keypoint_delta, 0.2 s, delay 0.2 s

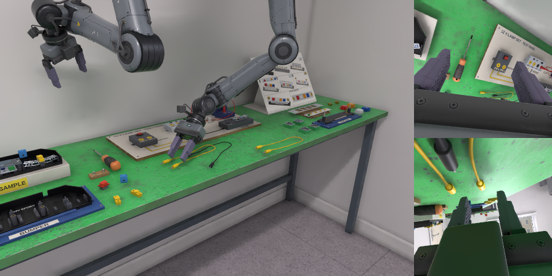R -92 479 1042, -42 64 -64, 84 0 -54, 42. L -437 222 1082, 3 91 40, 57 -35 75, 94. Base. Camera 1320, 1 37 93, 100 -2 0

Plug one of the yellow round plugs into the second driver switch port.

R496523495507500495495499504 L500500500
